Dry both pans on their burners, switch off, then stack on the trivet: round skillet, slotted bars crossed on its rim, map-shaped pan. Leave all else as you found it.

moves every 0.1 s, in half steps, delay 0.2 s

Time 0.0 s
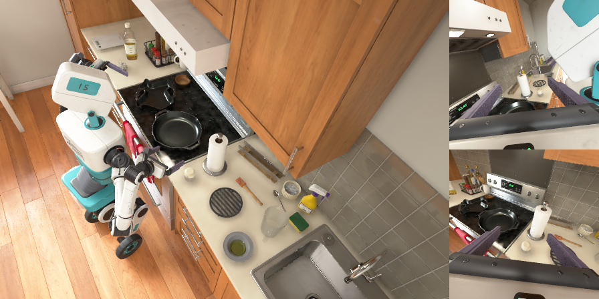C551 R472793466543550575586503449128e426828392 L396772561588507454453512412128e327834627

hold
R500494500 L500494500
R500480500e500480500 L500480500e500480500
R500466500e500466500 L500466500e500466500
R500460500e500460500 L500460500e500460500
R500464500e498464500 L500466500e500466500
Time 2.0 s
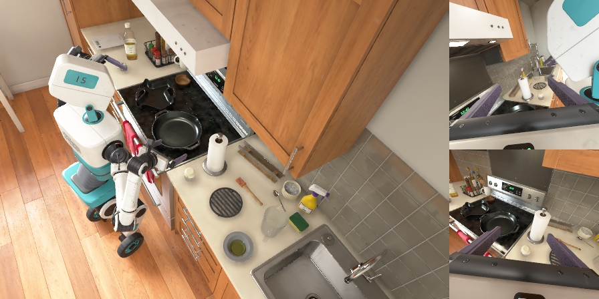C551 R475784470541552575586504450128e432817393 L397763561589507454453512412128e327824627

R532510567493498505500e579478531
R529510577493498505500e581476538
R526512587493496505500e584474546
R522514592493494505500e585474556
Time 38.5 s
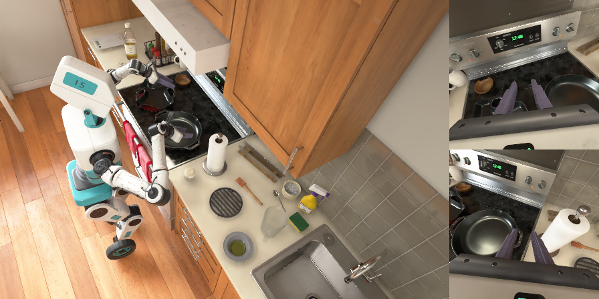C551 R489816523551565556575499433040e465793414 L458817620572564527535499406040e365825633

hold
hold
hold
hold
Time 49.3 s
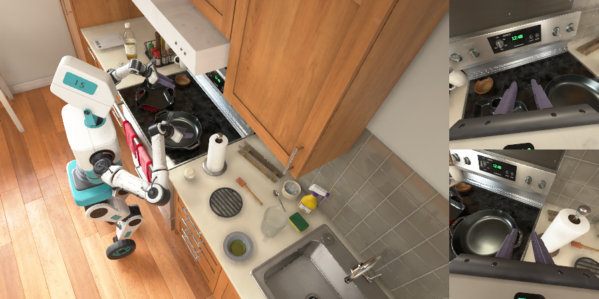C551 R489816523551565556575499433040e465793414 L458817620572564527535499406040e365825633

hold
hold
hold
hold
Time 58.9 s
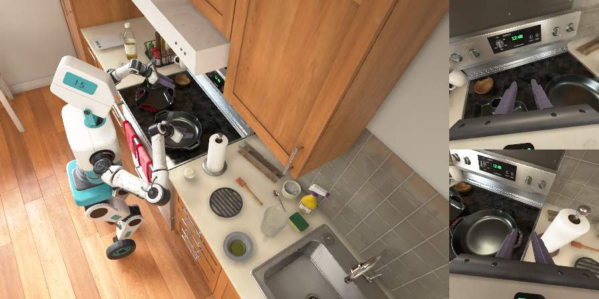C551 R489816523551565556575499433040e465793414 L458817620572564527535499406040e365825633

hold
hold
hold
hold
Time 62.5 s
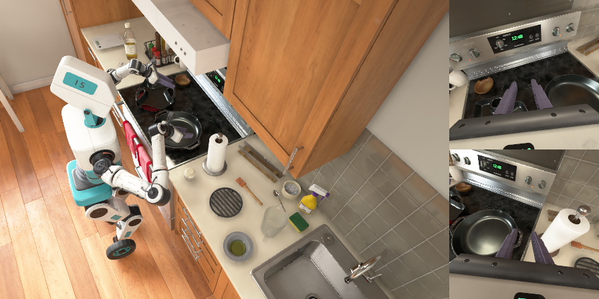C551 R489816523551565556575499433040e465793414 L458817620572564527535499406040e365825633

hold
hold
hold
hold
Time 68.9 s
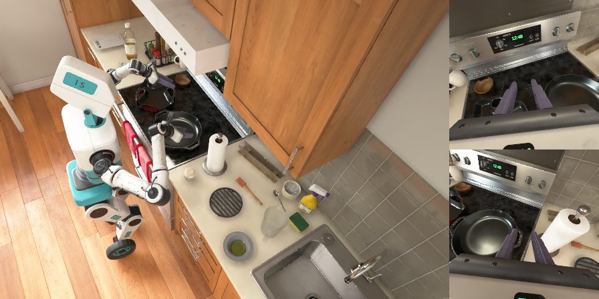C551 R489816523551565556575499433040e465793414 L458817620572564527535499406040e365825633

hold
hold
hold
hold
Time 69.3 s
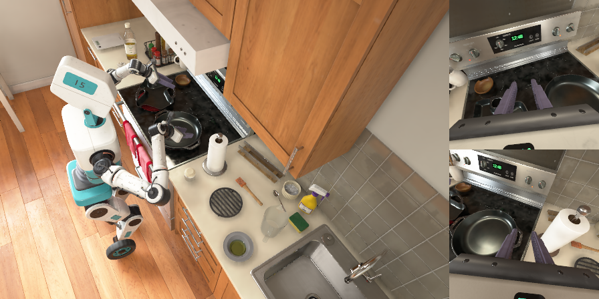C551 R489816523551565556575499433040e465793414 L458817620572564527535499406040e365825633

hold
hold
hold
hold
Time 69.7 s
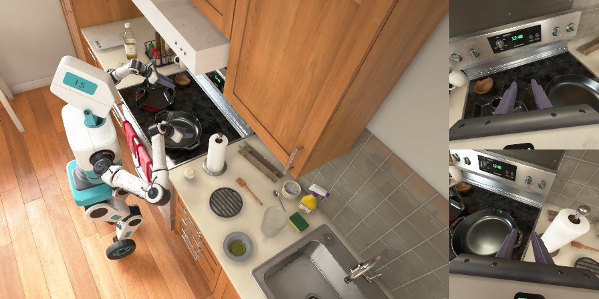C551 R489816523551565556575499433040e465793414 L458817620572564527535499406040e365825633

hold
hold
hold
hold
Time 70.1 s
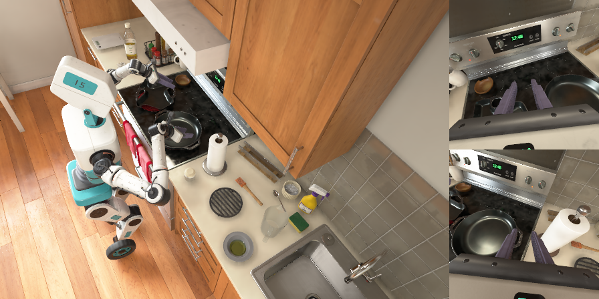C551 R489816523551565556575499433040e465793414 L458817620572564527535499406040e365825633

hold
hold
hold
hold
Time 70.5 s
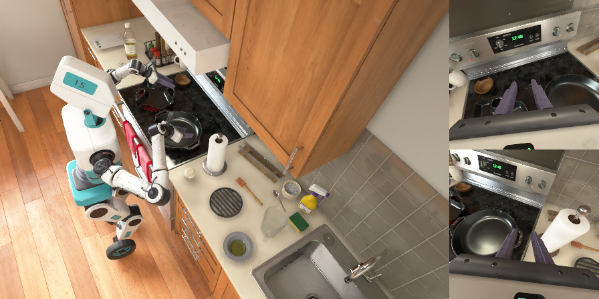C551 R489816523551565556575499433040e465793414 L458817620572564527535499406040e365825633

hold
hold
hold
hold
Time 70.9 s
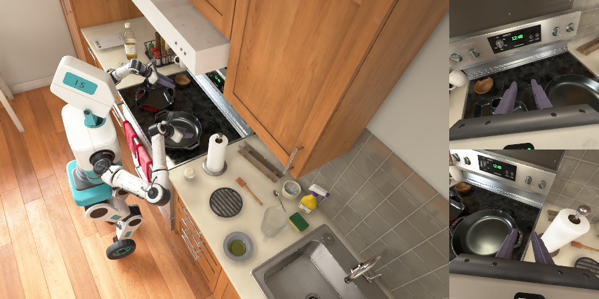C551 R489816523551565556575499433040e465793414 L458817620572564527535499406040e365825633

hold
hold
hold
hold
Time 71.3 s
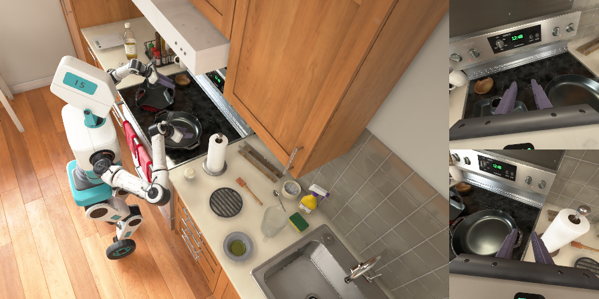C551 R489816523551565556575499433040e465793414 L458817620572564527535499406040e365825633

hold
hold
hold
hold
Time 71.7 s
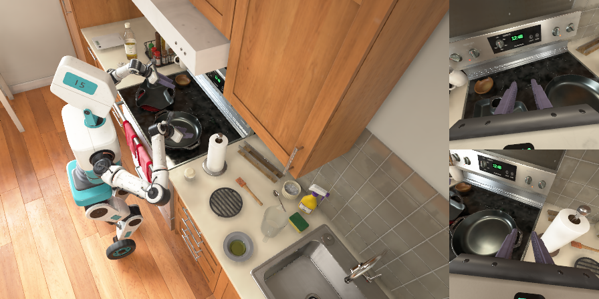C551 R489816523551565556575499433040e465793414 L458817620572564527535499406040e365825633

hold
hold
hold
hold
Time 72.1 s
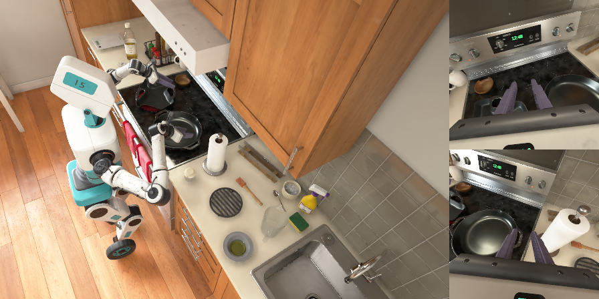C551 R489816523551565556575499433040e465793414 L458817620572564527535499406040e365825633

hold
hold
hold
hold
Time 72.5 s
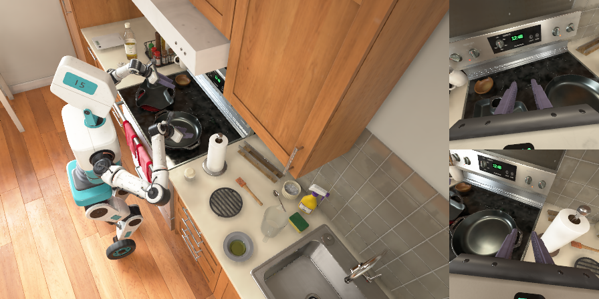C551 R489816523551565556575499433040e465793414 L458817620572564527535499406040e365825633

hold
hold
hold
hold
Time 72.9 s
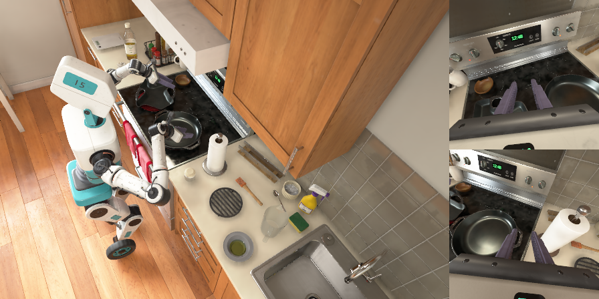C551 R489816523551565556575499433040e465793414 L458817620572564527535499406040e365825633

hold
hold
hold
hold
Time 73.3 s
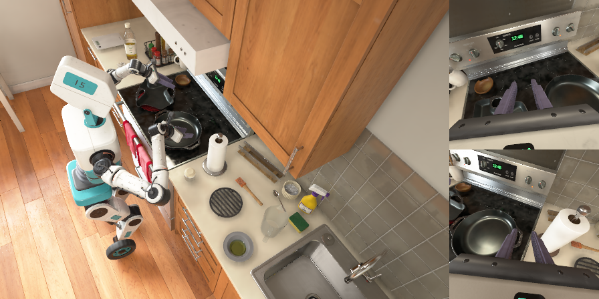C551 R489816523551565556575499433040e465793414 L458817620572564527535499406040e365825633

hold
hold
hold
hold
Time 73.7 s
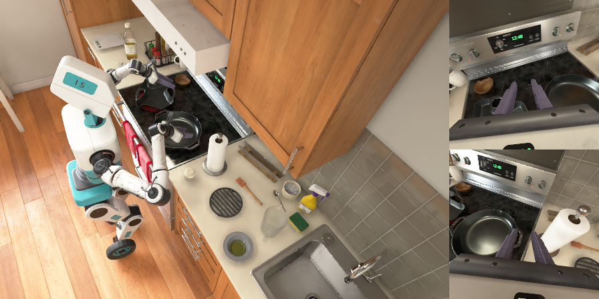C551 R489816523551565556575499433040e465793414 L458817620572564527535499406040e365825633

hold
hold
hold
hold
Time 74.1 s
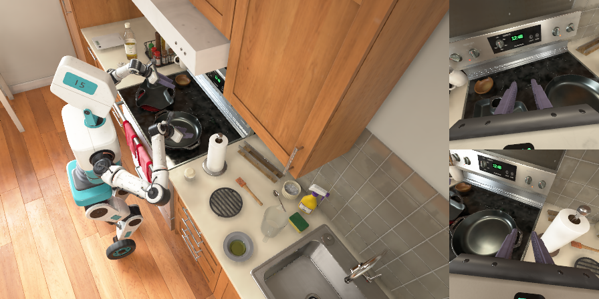C551 R489816523551565556575499433040e465793414 L458817620572564527535499406040e365825633

hold
hold
hold
hold
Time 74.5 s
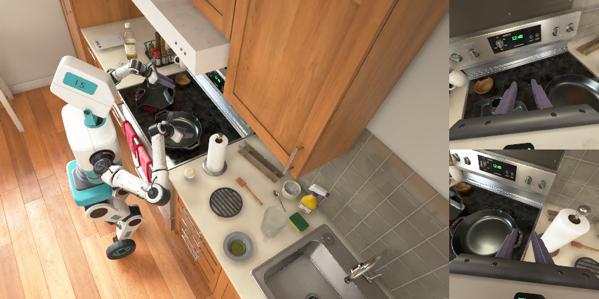C551 R489816523551565556575499433040e465793414 L458817620572564527535499406040e365825633

hold
hold
hold
hold
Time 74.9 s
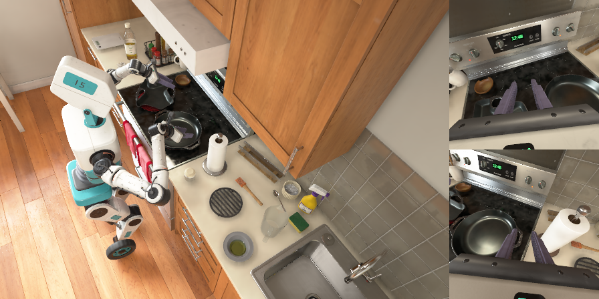C551 R489816523551565556575499433040e465793414 L458817620572564527535499406040e365825633

hold
hold
hold
hold
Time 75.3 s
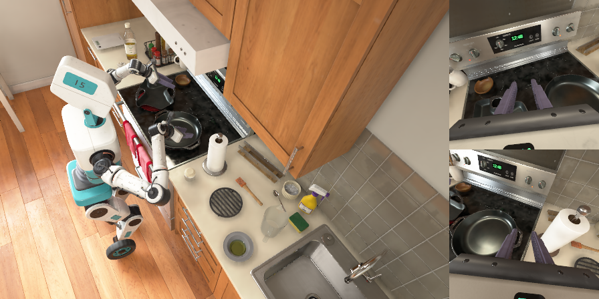C551 R489816523551565556575499433040e465793414 L458817620572564527535499406040e365825633

hold
hold
hold
hold
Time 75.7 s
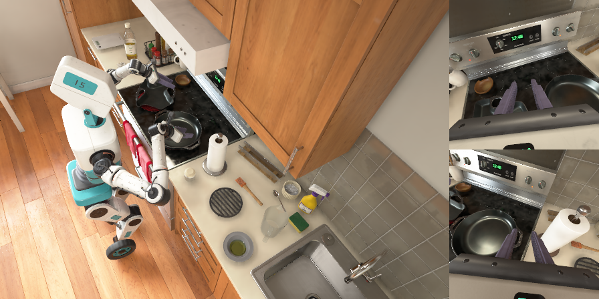C551 R489816523551565556575499433040e465793414 L458817620572564527535499406040e365825633

hold
hold
hold
hold
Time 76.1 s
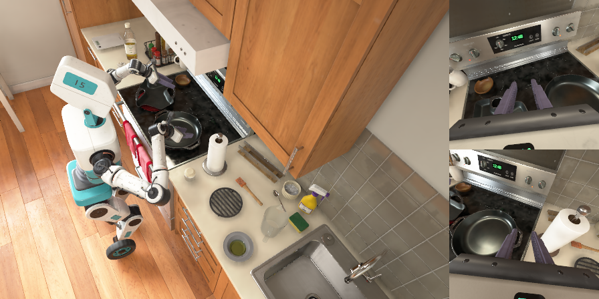C551 R489816523551565556575499433040e465793414 L458817620572564527535499406040e365825633

hold
hold
hold
hold
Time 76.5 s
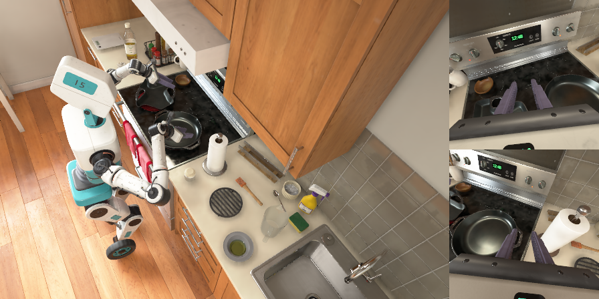C551 R489816523551565556575499433040e465793414 L458817620572564527535499406040e365825633

hold
hold
hold
hold
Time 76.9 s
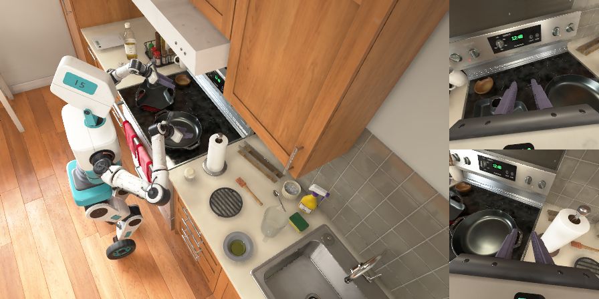C551 R489816523551565556575499433040e465793414 L458817620572564527535499406040e365825633

hold
hold
hold
hold
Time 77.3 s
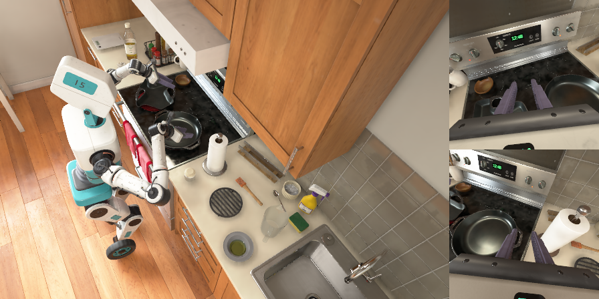C551 R489816523551565556575499433040e465793414 L458817620572564527535499406040e365825633

hold
hold
hold
hold
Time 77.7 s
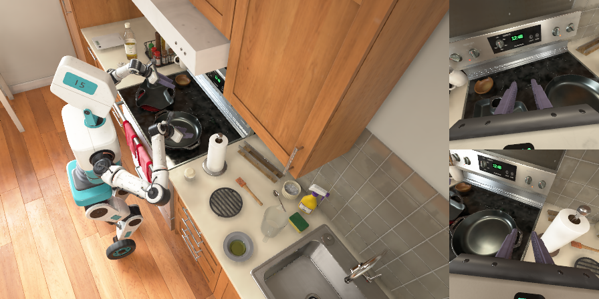C551 R489816523551565556575499433040e465793414 L458817620572564527535499406040e365825633

hold
hold
hold
hold
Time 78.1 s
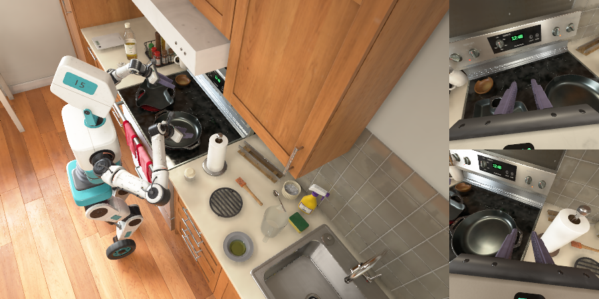C551 R489816523551565556575499433040e465793414 L458817620572564527535499406040e365825633

hold
hold
hold
hold
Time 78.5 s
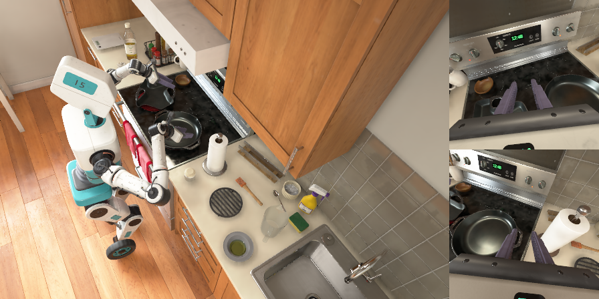C551 R489816523551565556575499433040e465793414 L458817620572564527535499406040e365825633

hold
hold
hold
hold
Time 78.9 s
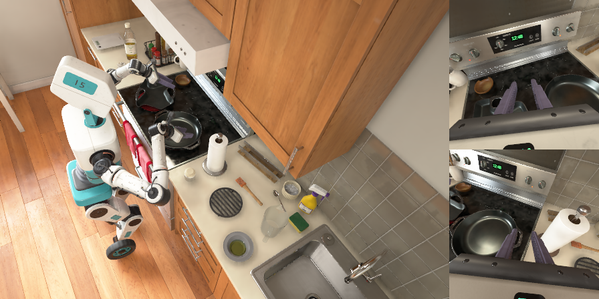C551 R489816523551565556575499433040e465793414 L458817620572564527535499406040e365825633

hold
hold
hold
hold
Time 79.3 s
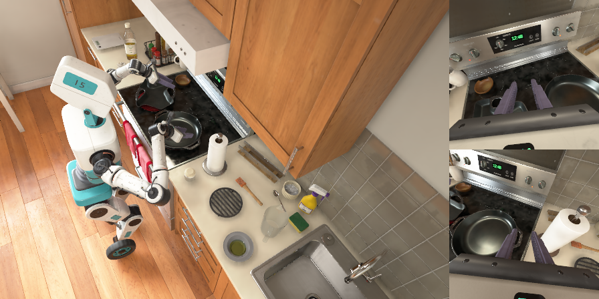C551 R489816523551565556575499433040e465793414 L458817620572564527535499406040e365825633

hold
hold
hold
hold
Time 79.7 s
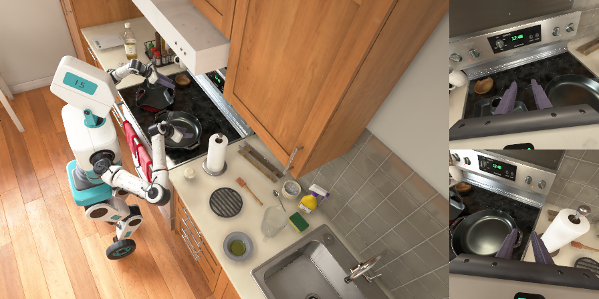C551 R489816523551565556575499433040e465793414 L458817620572564527535499406040e365825633

hold
hold
hold
hold
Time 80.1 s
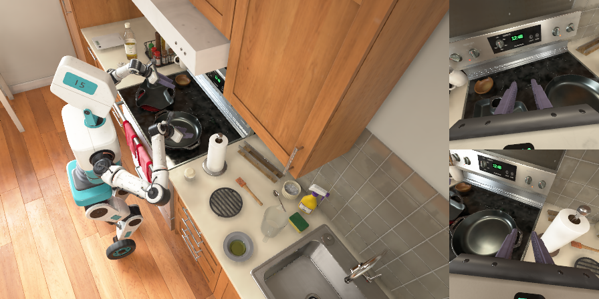C551 R489816523551565556575499433040e465793414 L458817620572564527535499406040e365825633

hold
hold
hold
hold
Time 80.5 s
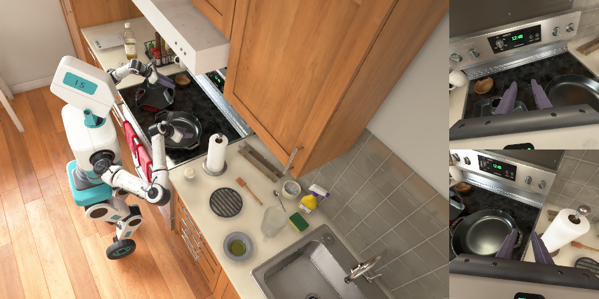C551 R489816523551565556575499433040e465793414 L458817620572564527535499406040e365825633

hold
hold
hold
hold
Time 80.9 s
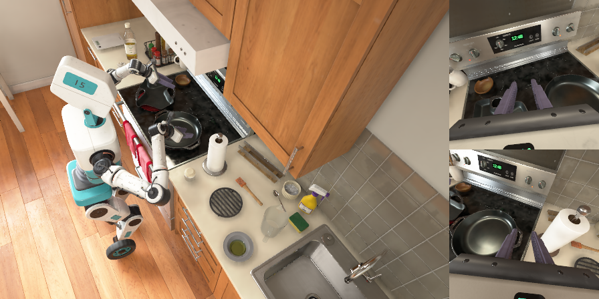C551 R489816523551565556575499433040e465793414 L458817620572564527535499406040e365825633

hold
hold
hold
hold
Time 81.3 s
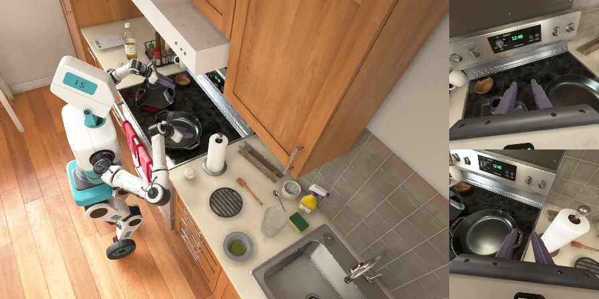C551 R489816523551565556575499433040e465793414 L458817620572564527535499406040e365825633

hold
hold
hold
hold
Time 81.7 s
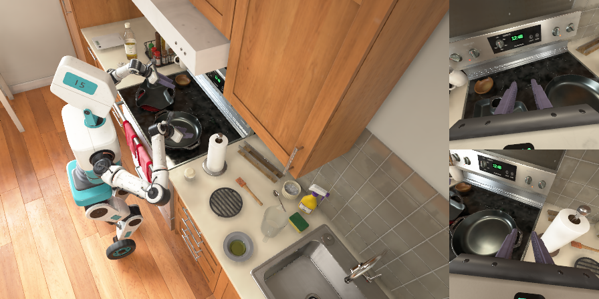C551 R489816523551565556575499433040e465793414 L458817620572564527535499406040e365825633

hold
hold
hold
hold
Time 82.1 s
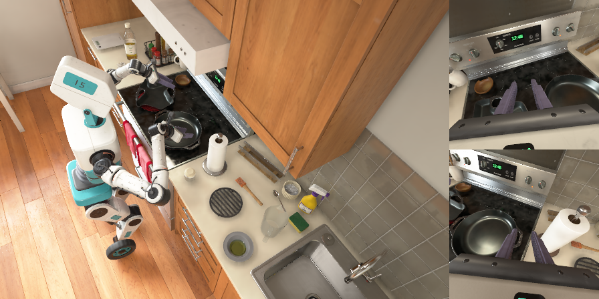C551 R489816523551565556575499433040e465793414 L458817620572564527535499406040e365825633

hold
hold
hold
hold
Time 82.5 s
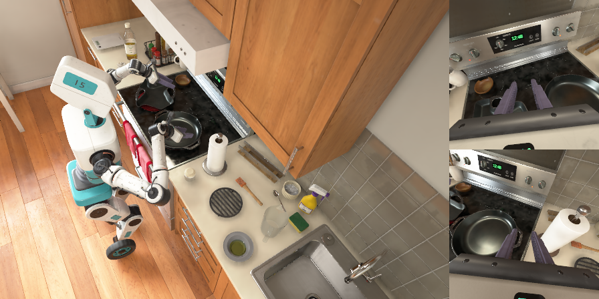C551 R489816523551565556575499433040e465793414 L458817620572564527535499406040e365825633

hold
hold
hold
hold
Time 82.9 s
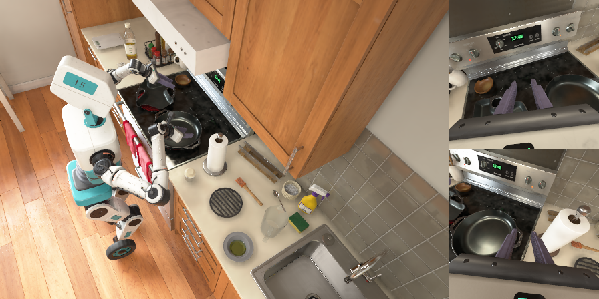C551 R489816523551565556575499433040e465793414 L458817620572564527535499406040e365825633

hold
hold
hold
hold
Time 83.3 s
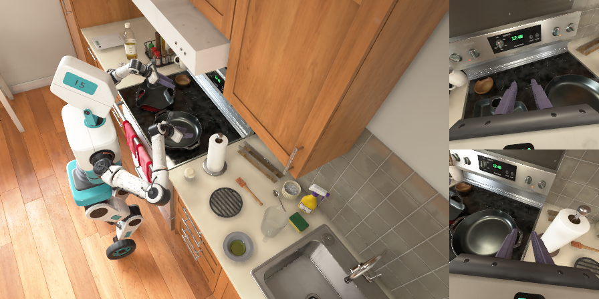C551 R489816523551565556575499433040e465793414 L458817620572564527535499406040e365825633

hold
hold
hold
hold
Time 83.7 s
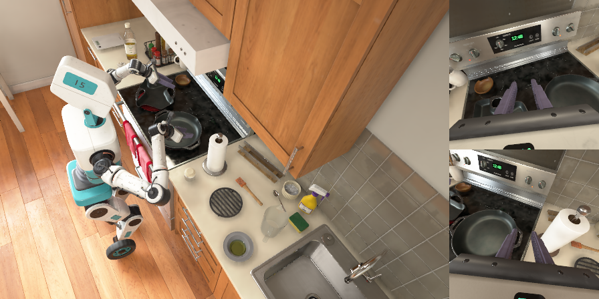C551 R489816523551565556575499433040e465793414 L458817620572564527535499406040e365825633

hold
hold
hold
hold
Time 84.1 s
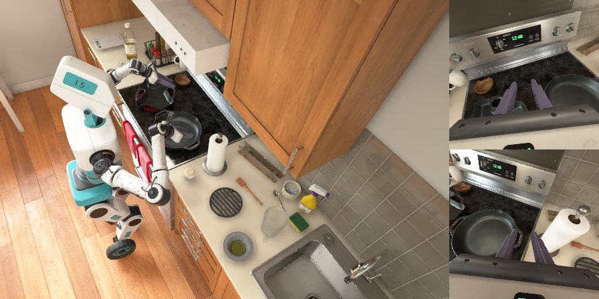C551 R489816523551565556575499433040e465793414 L458817620572564527535499406040e365825633

hold
hold
hold
hold
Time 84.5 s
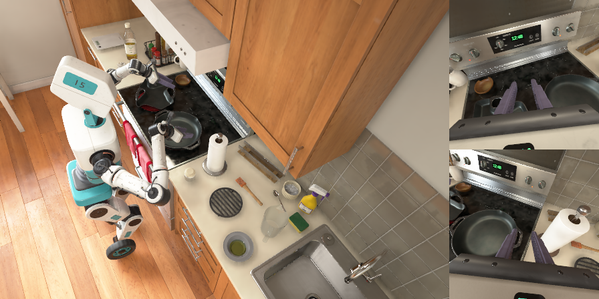C551 R489816523551565556575499433040e465793414 L458817620572564527535499406040e365825633

R502500500 L500500502
R508500505500502498500 L501502510498498498500
R519502512501504494500 L504502522496496496500
R536504525499506486500 L508504547493492489500
R553504537498510480500 L510506567491488485500
R566506548496512474500 L512506585488486481500
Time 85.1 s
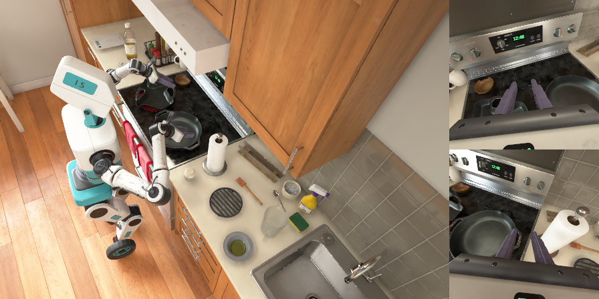C551 R491816524553564555574498432040e465793415 L459817622573563527537497407040e363826634

R575508553495512471500e526494567 L515506596486484479500
R579508554495510471500e522496568 L515506602486482479500
R579506556493506471500 L515506602486480477500
R577508555491504471500 L515506602486480477500
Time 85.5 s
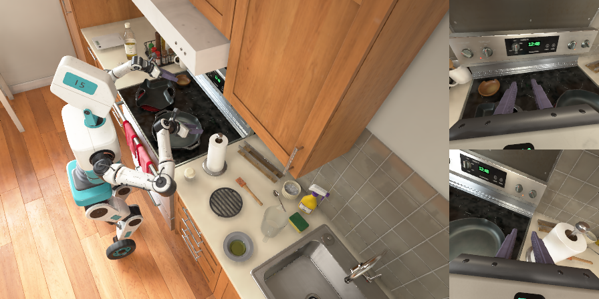C551 R505817534568555549566483427040e471792427 L462819640578555529545484412040e354830634

R577506555490502473500 L513506602486482477500
R575508557488500475500 L512506604486482477500
R575508557488496475500e506506561 L512506604486482477500
R575508557486492477500 L515506602486480479500
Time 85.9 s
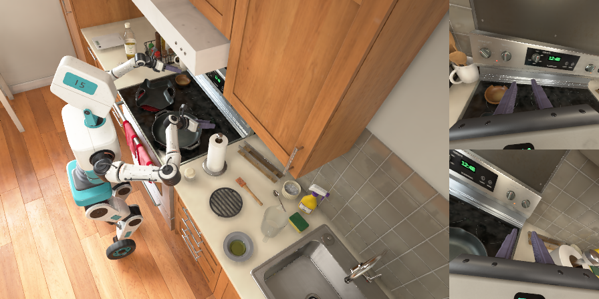C551 R522819546579543543559465427040e474793442 L465820662582545535552466422040e349834633

R575506557486490477500 L515506600486480479500
R573508559486488479500 L515506600486482477500
R573510561486486479500 L513508602488482477500
R571508559486484481500e495512552 L515506598488482479500
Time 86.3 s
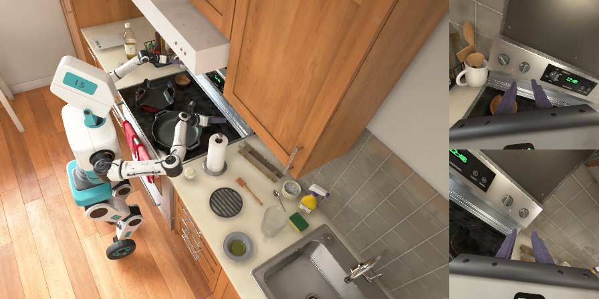C551 R538820559584533543554448434040e475795455 L467821685583536542555449434040e352837632

R567512554487482485500e493510552 L520506588490484481500
R562510548491486489500 L528508571491488485500
R554512541495490491500 L533510553495492491500
R545510532 L537508538498496496500
